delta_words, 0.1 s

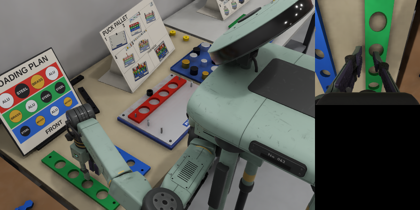R -210 934 724, 0 100 -1, -60 0 -80, 25. Base. Camera 985, 1 66 75, 100 -1 0

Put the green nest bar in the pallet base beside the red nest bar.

R right 1 down 9 tipaway 0 B500500500
